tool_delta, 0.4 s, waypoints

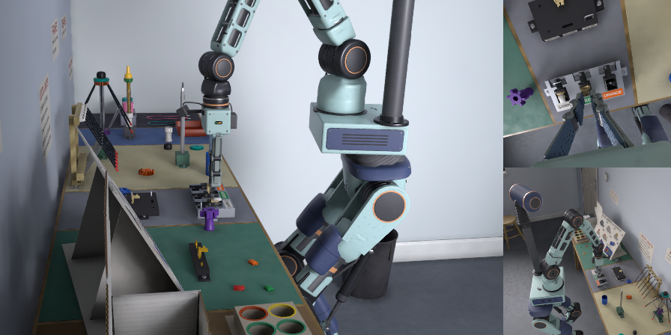R -73 510 1548, 1 100 0, -19 1 98, 16. Base. Camera 1322, 1 30 96, 100 -4 0

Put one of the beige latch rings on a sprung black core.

R500500518500502500492
